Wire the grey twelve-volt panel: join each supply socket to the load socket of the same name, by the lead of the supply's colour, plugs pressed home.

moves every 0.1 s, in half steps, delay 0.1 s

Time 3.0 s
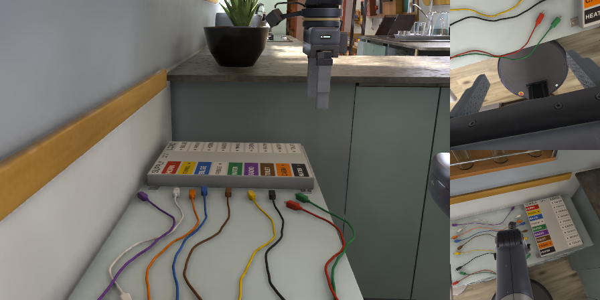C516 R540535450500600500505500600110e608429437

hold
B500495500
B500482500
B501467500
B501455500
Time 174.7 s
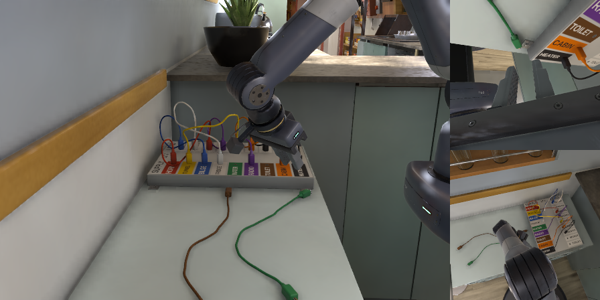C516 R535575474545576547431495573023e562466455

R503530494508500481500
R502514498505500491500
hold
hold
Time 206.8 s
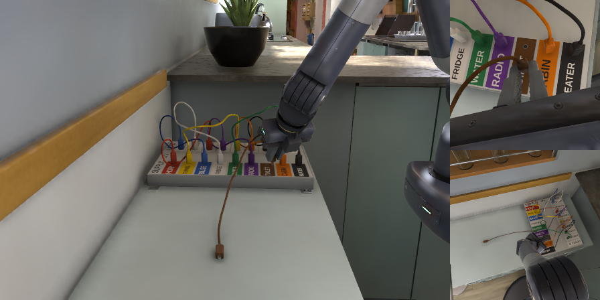C516 R527578502482577561595497532013e573456465

R493504535
R492502529
R493502525
R496500518
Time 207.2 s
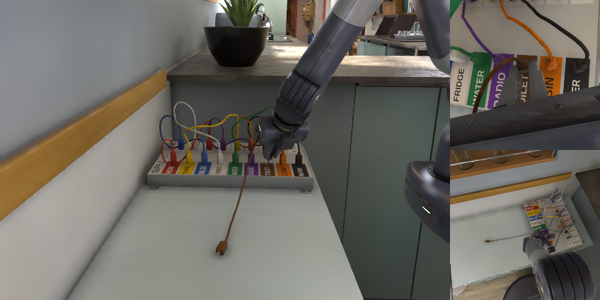C516 R525579509481577561596500529013e572457469

R499500510
hold
hold
hold
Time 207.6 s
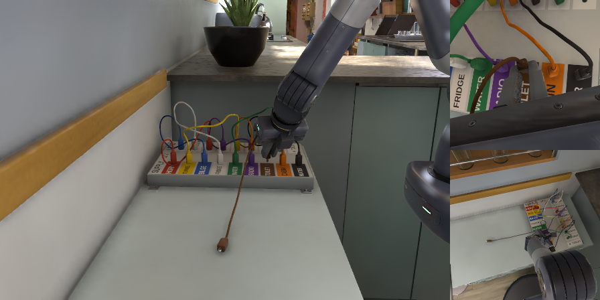C516 R525579511481577561596500530013e571458471

hold
hold
R500500500
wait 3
R502506498
R502510498
R500512500
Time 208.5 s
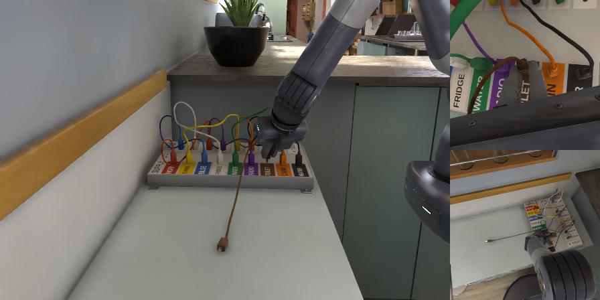C516 R525580511481577561596500529013e571458471

R500512500
R502512500
R502514498
R502512498
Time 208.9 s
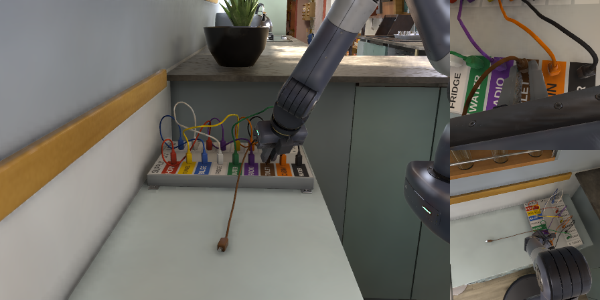C516 R524582511481576562596500529013e569460471

hold
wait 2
R502504498
R502506498
R502508498
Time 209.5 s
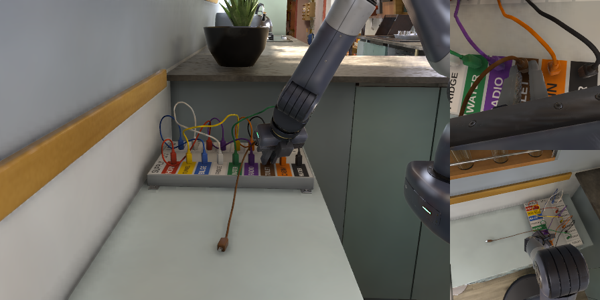C516 R524584511481576562596500529013e567461471

R502510498
hold
hold
R502506498
R502502498
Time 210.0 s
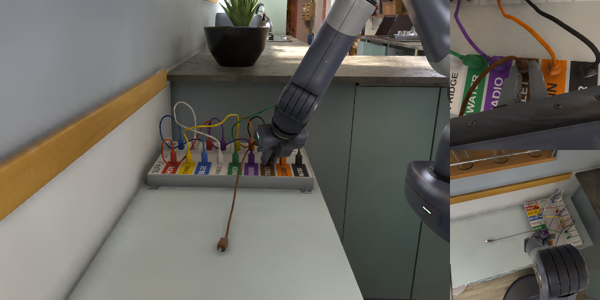C516 R524584511481576563596500529013e567461471

R502500498
hold
hold
R502498500500500500500
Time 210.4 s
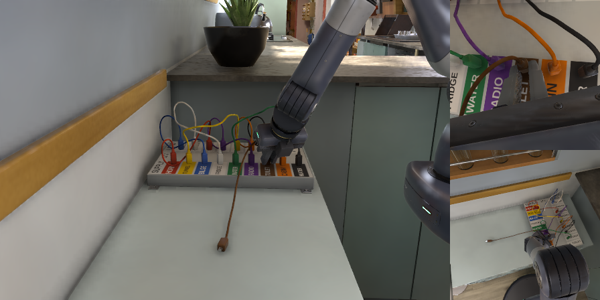C516 R524584511481576562596500530013e568461471

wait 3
R500500500500500500510
R502500498498500500505
hold
R502498500
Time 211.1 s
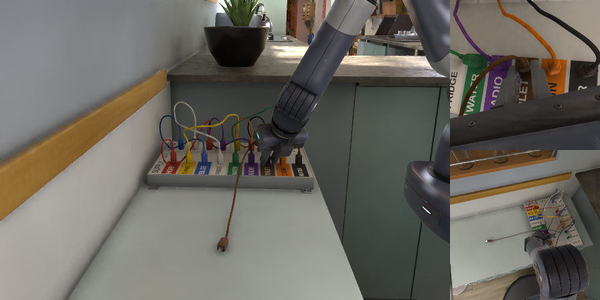C516 R525584511481577561596500530018e568461471

R500496498
R503492494
R506486485
R510478471
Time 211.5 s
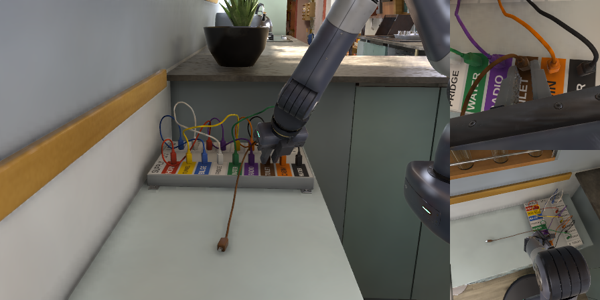C516 R525582510481577561596500530018e569460471

R512470457496500501500
R509466443487502504500
R503470432477504507505
R493482427465506508500
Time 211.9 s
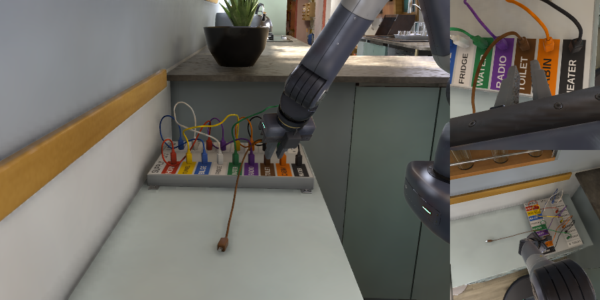C516 R527576499480580556596504529018e576455466

R483494425455506508500
R475502424452508510500
R471506424451508508500
R469510426451508506500
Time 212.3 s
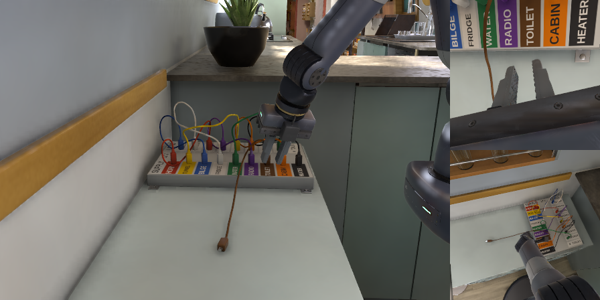C516 R523575482476593529596518519023e583450465

R467512427449510506500
R465512427449510504500
R467512429450510500500
R467514429450510498500
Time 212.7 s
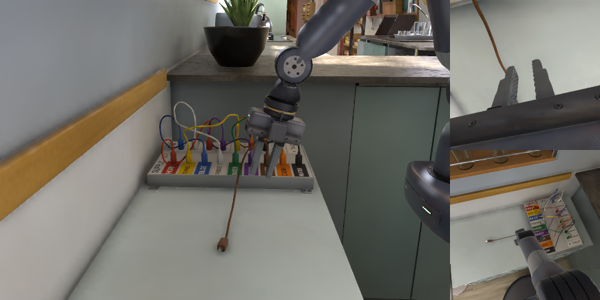C516 R516577466475597496597525504023e581452466

R465514429450510498500
R465514427450510496500
R467514429450508494500
R468514433448508493500
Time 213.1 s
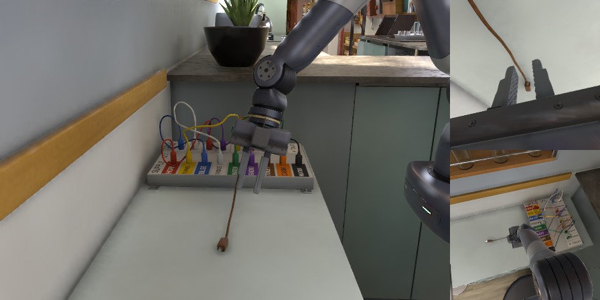C516 R508580450477590464597521488023e572457468

R469510440449508491500
R476508451451506490500
R484506464455504488500
R491504477465504491500
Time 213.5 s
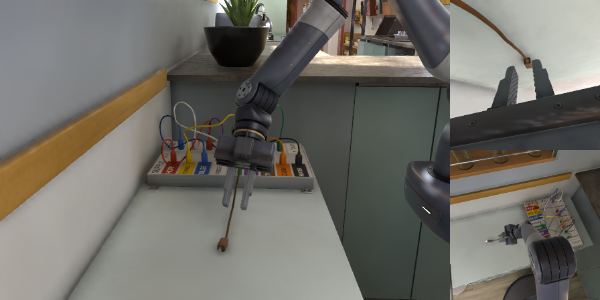C516 R502582438480573435597507478023e561467471

R494502487478502495500
R499500496490500497500
hold
hold
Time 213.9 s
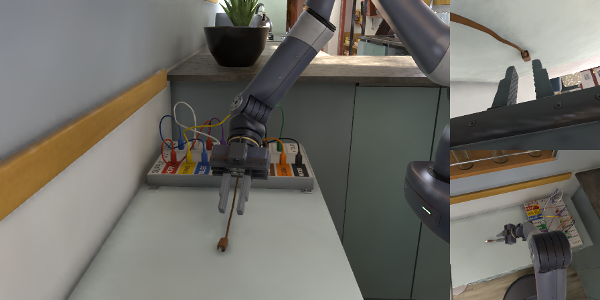C516 R501583435482564425597500477023e555473474

R499500492
R496502481
R494504469
R491506459
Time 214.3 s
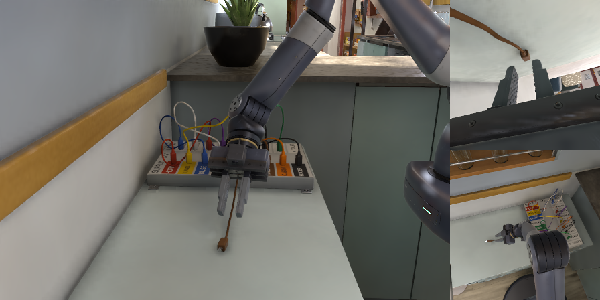C516 R500583433482564425597500477023e555473473

R490512450
R492518455
R494522467500500502500
R496526481
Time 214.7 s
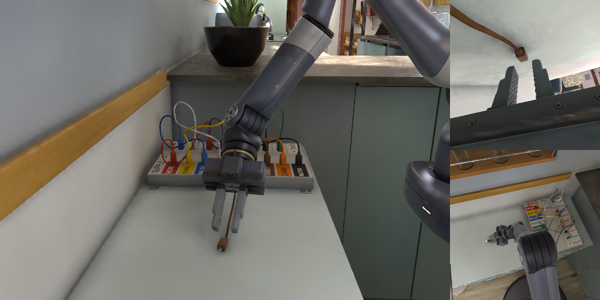C516 R498587423482564426597500477023e552476467

R499520494
R500512498
hold
R502500500
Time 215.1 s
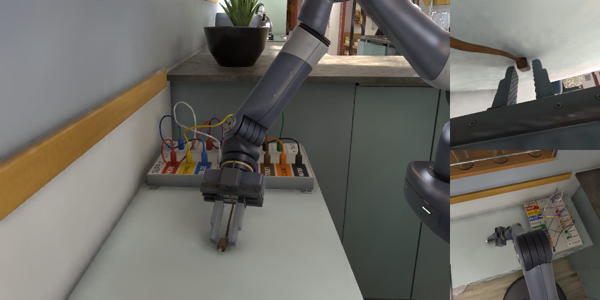C516 R498591421482564425597501477023e550479465

R502498502500500500477
hold
hold
hold
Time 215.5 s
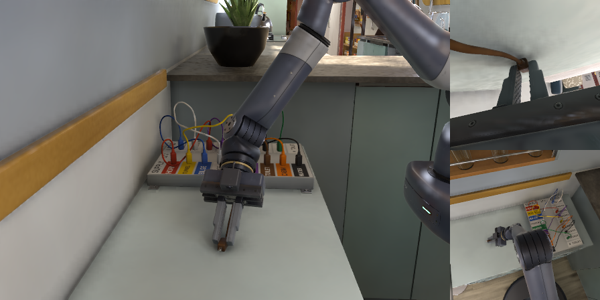C516 R498591421482564426597501477013e549479465

hold
hold
R502486500
R502470500
R503446506501498504500
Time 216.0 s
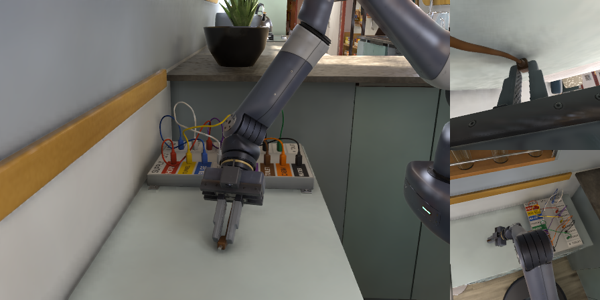C516 R498589421482564426597501477013e550479465

R508426515505494511500
R517412538509488521500
R526408562514480532500
R534414581517474538500
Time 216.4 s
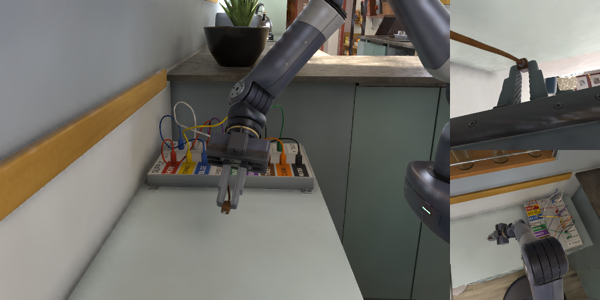C516 R500573427479566428598513484013e560467467

R537420587521472541500
R539426592521474541500
R540428596523472539500
R540432596523472537500
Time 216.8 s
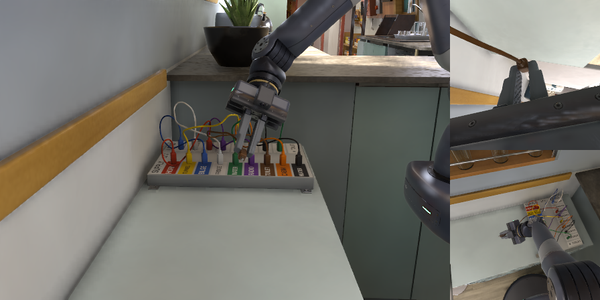C516 R508555446472569433590544507013e578454473

R540436596525472538500
R544440600525470538500
R545446603526470536500
R545452605528470534500
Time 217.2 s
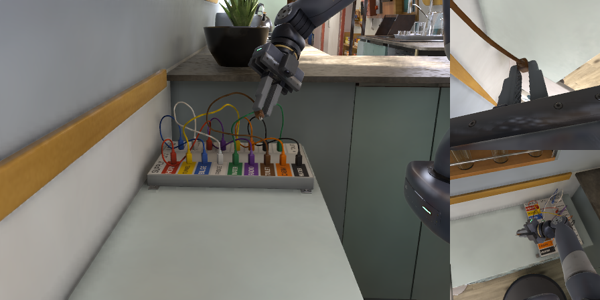C516 R517542468465572440569563535013e595446476

R547458607530470534500
R551464609530470534500
R553470610530470532500
R554478612530468532500
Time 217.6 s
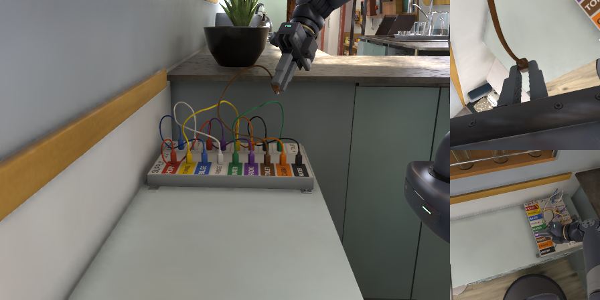C516 R528533491459574447541567562013e606444477

R556484612532468530500
R556492612533470528500
R557498610533468528500
R559506610533468526500
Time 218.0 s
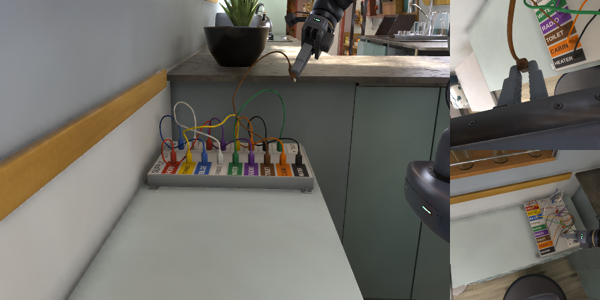C516 R540530515453576455510555583013e611444481

R558514612535468527500
R557530610537468525500
R552548601537468525500
R540574580537468523500
